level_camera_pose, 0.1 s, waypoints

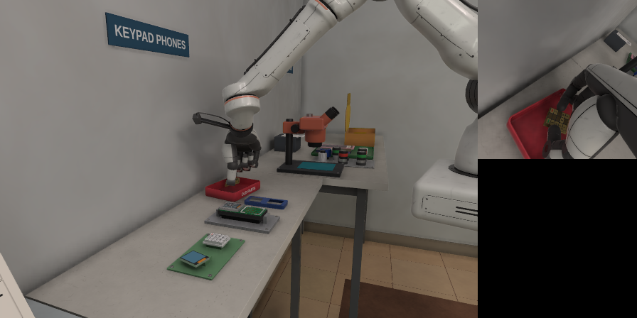R -25 282 943, -8 100 1, 8 0 100, 17, tips 24 39 155, 25 91 157, 9 63 89, -15 60 80, -31 59 73. Base. Camera 1070, 0 21 98, 100 2 0
R494571486492600501508500600017t500500500i500500500m500500500r500500500l500500500 B500500500

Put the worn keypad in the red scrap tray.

R494576486492600501508500600002t500507498i501494498l501499500
